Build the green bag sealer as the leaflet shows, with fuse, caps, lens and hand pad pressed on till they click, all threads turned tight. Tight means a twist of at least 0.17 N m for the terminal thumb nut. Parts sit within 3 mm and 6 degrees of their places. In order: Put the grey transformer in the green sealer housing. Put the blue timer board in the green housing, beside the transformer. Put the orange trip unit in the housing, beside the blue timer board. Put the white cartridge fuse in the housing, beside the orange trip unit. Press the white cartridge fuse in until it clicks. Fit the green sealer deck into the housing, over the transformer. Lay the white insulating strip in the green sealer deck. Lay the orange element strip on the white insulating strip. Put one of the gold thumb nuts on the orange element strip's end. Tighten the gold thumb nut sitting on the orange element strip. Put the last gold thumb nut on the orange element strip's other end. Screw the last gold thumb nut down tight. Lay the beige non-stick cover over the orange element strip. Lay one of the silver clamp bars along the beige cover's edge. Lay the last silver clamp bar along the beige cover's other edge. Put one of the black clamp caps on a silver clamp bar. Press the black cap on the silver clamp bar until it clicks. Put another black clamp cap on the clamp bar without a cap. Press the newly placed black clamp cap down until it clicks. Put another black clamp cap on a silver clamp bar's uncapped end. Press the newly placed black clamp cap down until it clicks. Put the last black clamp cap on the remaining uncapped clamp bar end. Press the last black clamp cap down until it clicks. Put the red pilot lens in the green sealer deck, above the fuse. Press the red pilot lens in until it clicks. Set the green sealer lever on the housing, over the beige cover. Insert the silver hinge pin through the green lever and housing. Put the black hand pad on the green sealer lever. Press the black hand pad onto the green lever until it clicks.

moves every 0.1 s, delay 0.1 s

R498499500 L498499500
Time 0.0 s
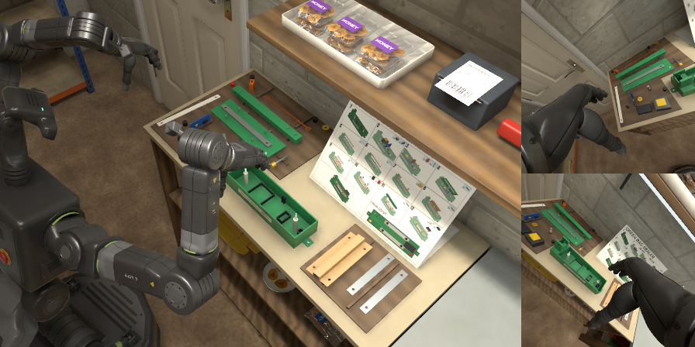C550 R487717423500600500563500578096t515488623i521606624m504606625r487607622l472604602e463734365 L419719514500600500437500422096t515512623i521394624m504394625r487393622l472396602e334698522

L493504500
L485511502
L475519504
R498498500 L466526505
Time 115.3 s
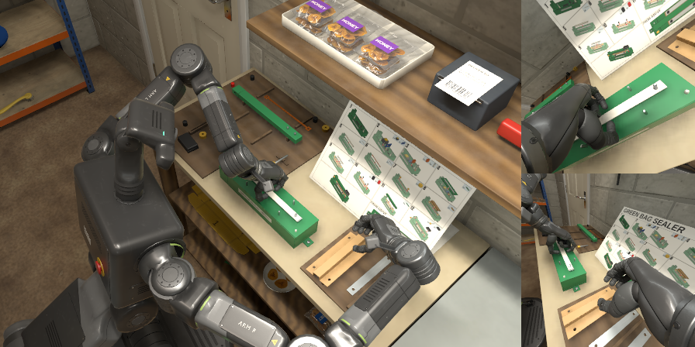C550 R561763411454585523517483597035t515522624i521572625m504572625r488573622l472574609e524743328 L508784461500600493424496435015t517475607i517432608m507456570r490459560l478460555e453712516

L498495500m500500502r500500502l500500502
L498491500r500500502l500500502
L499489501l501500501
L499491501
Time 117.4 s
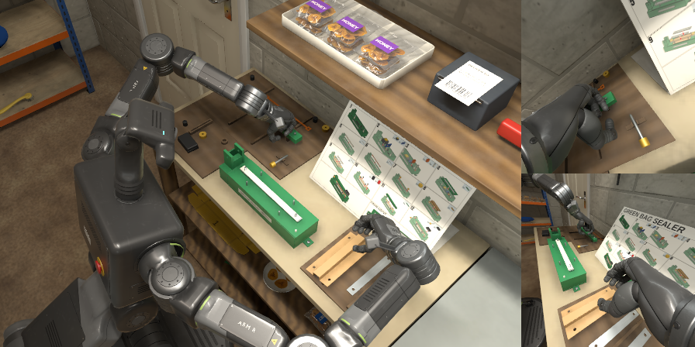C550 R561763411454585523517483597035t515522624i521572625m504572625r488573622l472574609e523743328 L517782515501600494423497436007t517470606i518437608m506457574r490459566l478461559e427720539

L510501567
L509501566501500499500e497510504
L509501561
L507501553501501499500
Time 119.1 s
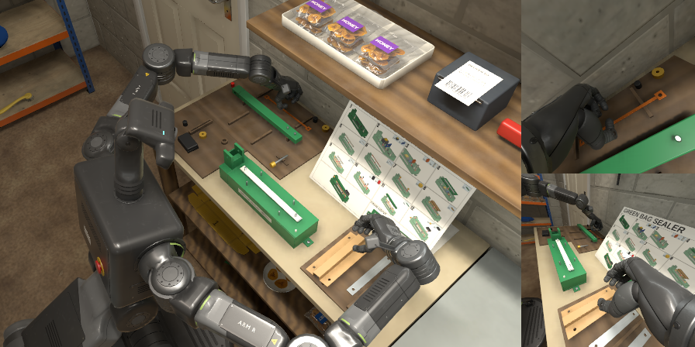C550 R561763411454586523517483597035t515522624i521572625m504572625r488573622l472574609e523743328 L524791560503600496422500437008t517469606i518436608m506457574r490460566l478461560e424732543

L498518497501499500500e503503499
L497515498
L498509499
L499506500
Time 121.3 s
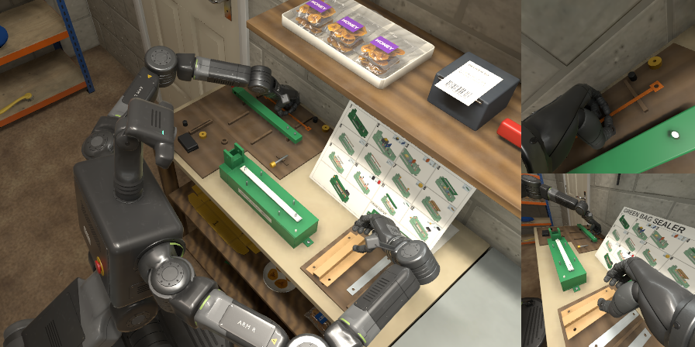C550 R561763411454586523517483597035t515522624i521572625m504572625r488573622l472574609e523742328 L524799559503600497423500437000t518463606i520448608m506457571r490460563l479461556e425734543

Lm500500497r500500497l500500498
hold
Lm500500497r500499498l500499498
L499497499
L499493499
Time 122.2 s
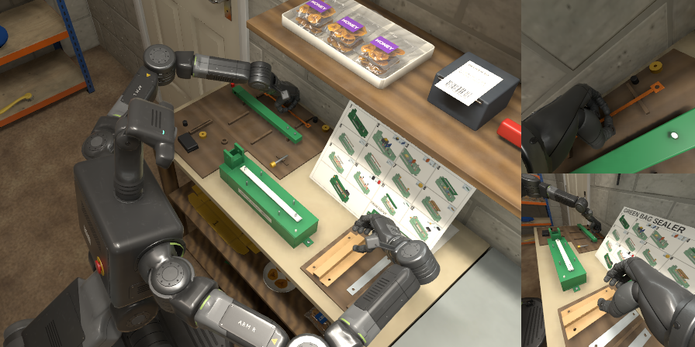C550 R561763411454585523517483597035t515522624i521572625m504572625r488573622l472574609e523742328 L524795559503600497423500437000t517464606i519448608m506456565r490459558l478459552e424733543

hold
hold
hold
L498494492
L496487482
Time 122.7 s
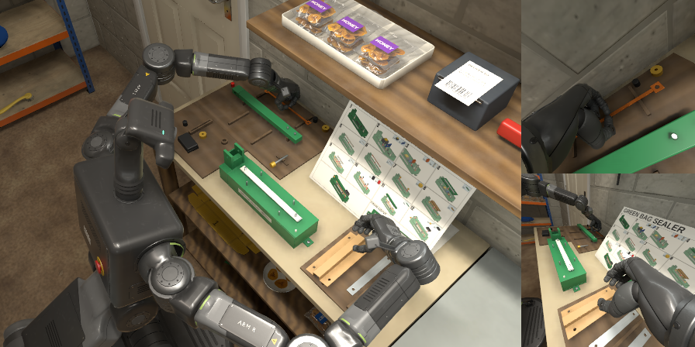C550 R561763411454585523517483597035t515522624i521572625m504572625r488573622l472574609e523742328 L524792559503600497423500437000t517464606i519448608m506456565r490458558l478459552e424732543

L494477467500500501500
L491471454e498479496
L491466446501499501500e501474493
L490466442501499502500e503475491
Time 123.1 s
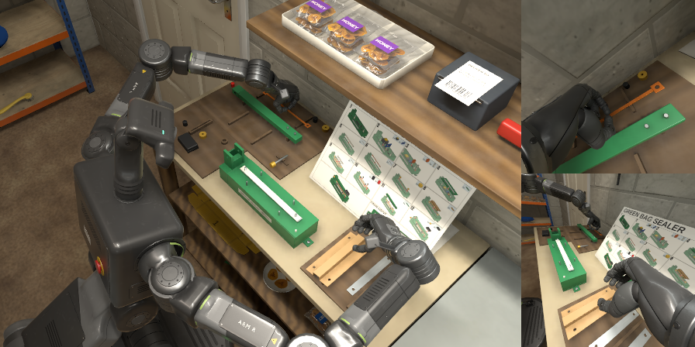C550 R561763411454586523517483597035t515522624i521572625m504572625r488573622l472574609e523743328 L522784548503600497423500437000t517464606i519448608m506456565r490458558l478459552e422726542

L490470439e509477489
L489477436499500502500e511479488
L489484435500499502500e515480486
L489490434500499502500e522482482
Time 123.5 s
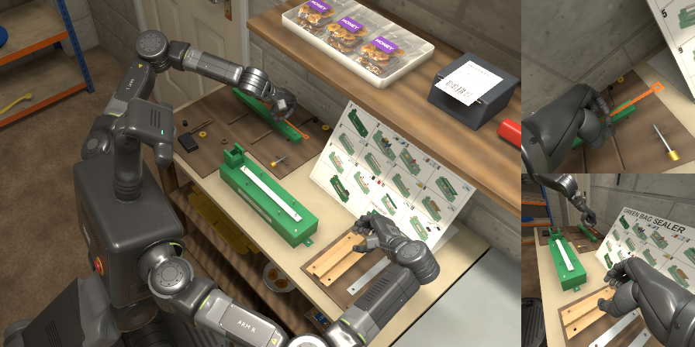C550 R561763411454585523517483597035t515522624i521572625m504572625r488573622l472574609e523742328 L518773527501600498423500436000t517464606i519448608m506456565r490458558l478459552e424717538

L488495432e525484480
L488498433500500502500e527484477
L488499433500500502500e531484472
L488500433500499502500e534486468
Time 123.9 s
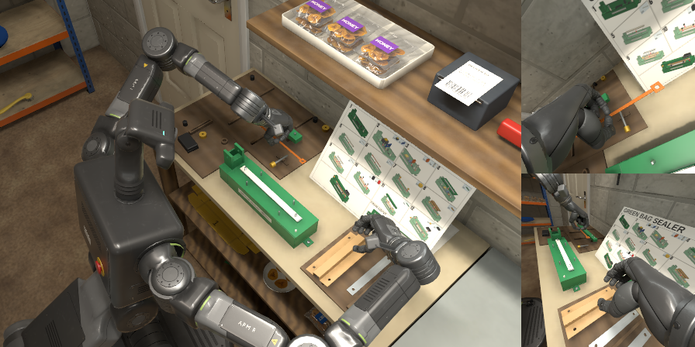C550 R561763411453585523517483597035t515522624i521572625m504572625r488573622l472574609e524743328 L513770496499600498424498435000t517464606i519448608m506456565r490458558l478459552e433710531

L489504436e533489467
L489508441500500501500e532492466
L492512455500500501500e527497471
L494515469
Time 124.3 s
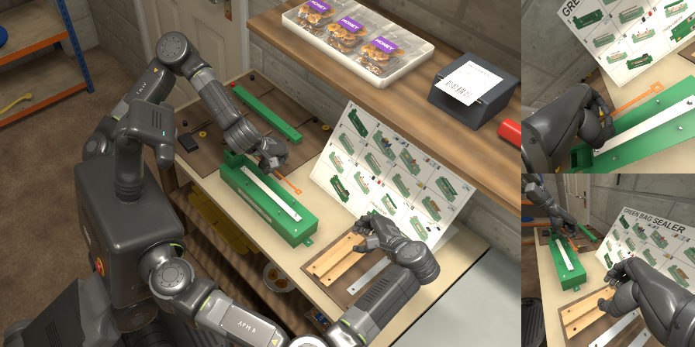C550 R561763411454585523517483597035t515522624i521572625m504572625r488573622l472574609e524743328 L510771473497600499425497434000t517464606i519448608m506456565r490458558l478459552e446704517

L496516484499500501500
L497514494
L498509500
L499504501
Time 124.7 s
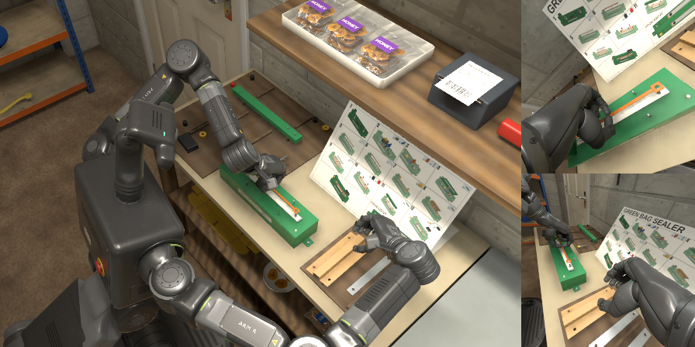C550 R561763411454585523517483597035t515522624i521572625m504572625r488573622l472574609e524743328 L508778462496600499425496434000t517464606i519448608m506456565r490458558l478459552e452706512

hold
hold
hold
hold
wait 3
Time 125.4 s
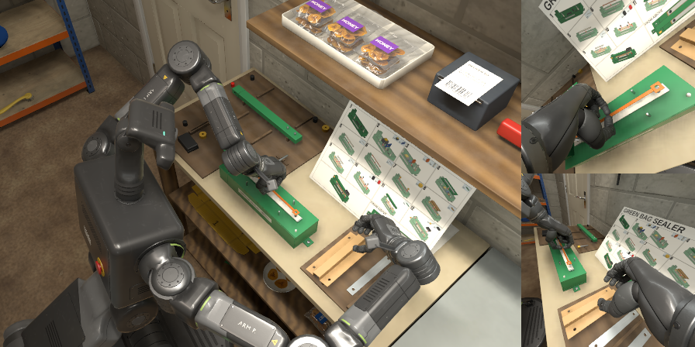C550 R561763411454585523517483597035t515522624i521572625m504572625r488573622l472574609e524743328 L508779462496600499425496434000t517464606i519448608m506456565r490458558l478459552e453707512

hold
L499500500
L499502501499500499500
L499504501
L500504501498501499500
L500503501
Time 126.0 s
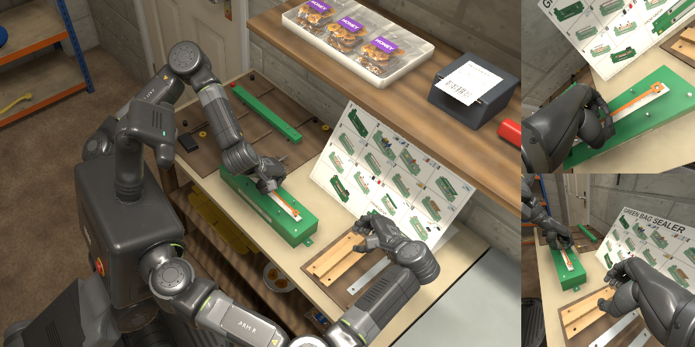C550 R561763411454585523517483597035t515522624i521572625m504572625r488573622l472574609e524743328 L508781462496600498425496434000t517464606i519448608m506456565r490458558l478459552e453707513

L499503501
L499502500
hold
L499500500
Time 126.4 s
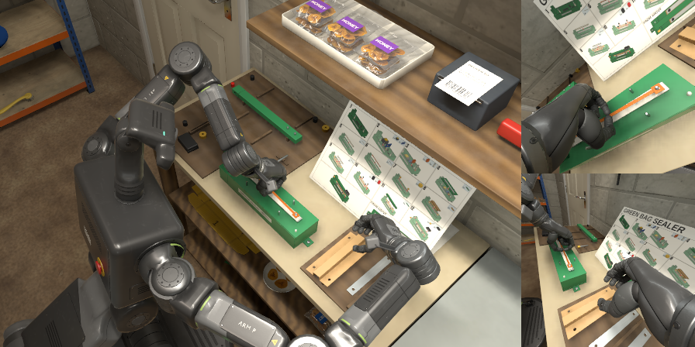C550 R561763411454585523517483597035t515522624i521572625m504572625r488573622l472574609e524743328 L508782462497600497424495435000t517464606i519448608m506456565r490458558l478459552e453709513

L499500501
hold
L498500501
hold
L498500500
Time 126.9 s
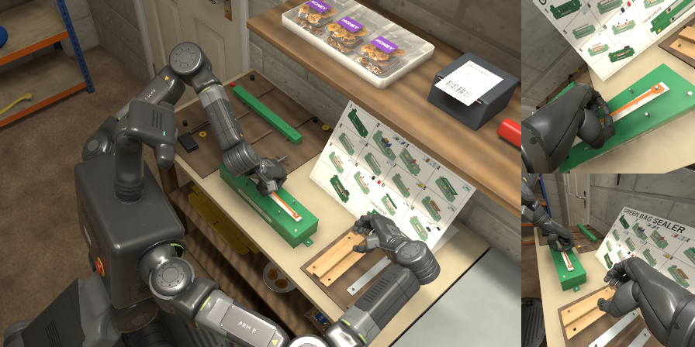C550 R561763411454585523517483597035t515522624i521572625m504572625r488573622l472574609e524743328 L508783462497600497424495435000t517464606i519448608m506456565r490458558l478459552e453709513

L499500500499500499500
L499501500
hold
L499501501499501500500
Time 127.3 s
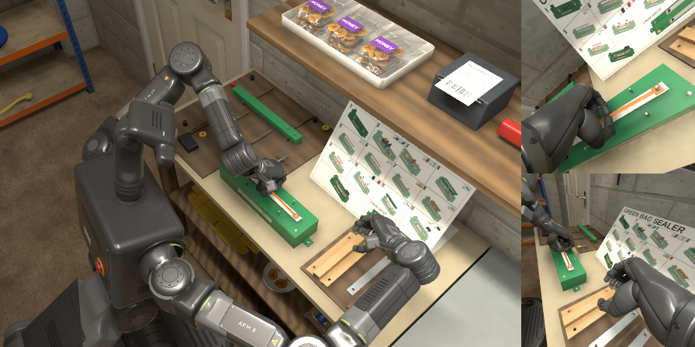C550 R561763411454585523517483597035t515522624i521572625m504572625r488573622l472574609e524743328 L508783462498600496424496435000t517464606i519448608m506456565r490458558l478459552e453709514

L499500500500500500500
hold
hold
hold
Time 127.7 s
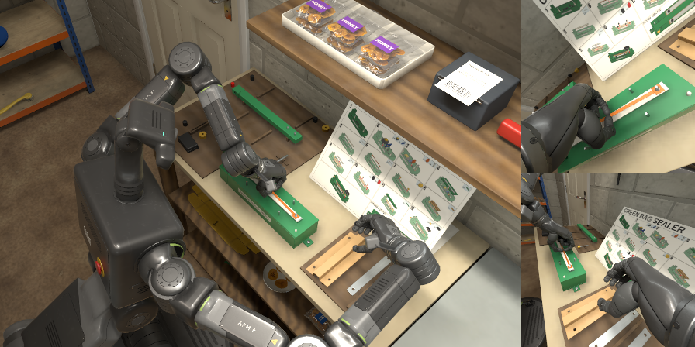C550 R561763411454585523517483597035t515522624i521572625m504572625r488573622l472574609e524743328 L508783462498600496424496435000t518464606i519448608m506456565r490458558l478459552e453709514

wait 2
L498500500499500500500
L498498500496499502500
L498496501494498503500
L499495501494498503500
L499495500495498502500t500495498r500499499
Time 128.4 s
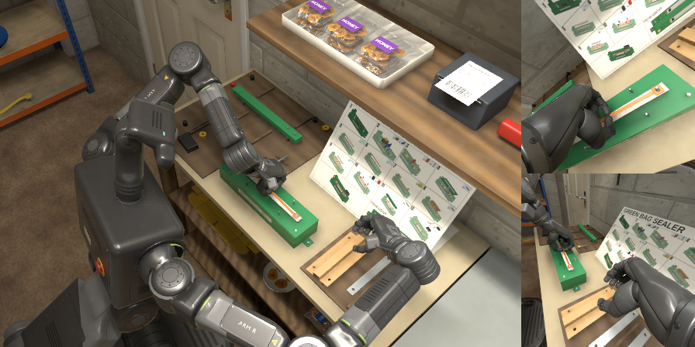C550 R561763411453585523517483597035t515522624i521572625m504572625r488573622l472574609e524743328 L508782462496600491425491434000t518464606i519449607m506456565r490458558l478459552e452710516

L499497500
L499500501
L499502501
L499502500
